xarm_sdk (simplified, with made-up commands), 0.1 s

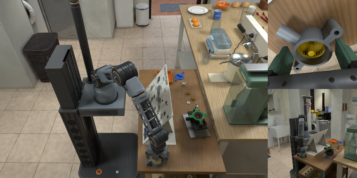R 370 -399 918, 0 0 -100, 95 -32 0, 88. Base. Camera 301 -969 1964, -4 72 -69, 100 2 -4
arm.set_servo_cartesian([370.1, -398.7, 917.7, 179.8, 0.2, 71.0])
arm.set_gripper_position(796)
base.move(0.0, 0.0, 0.0)

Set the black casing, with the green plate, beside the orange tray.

arm.set_servo_cartesian([372.5, -397.9, 946.4, 179.4, 0.5, 72.3])
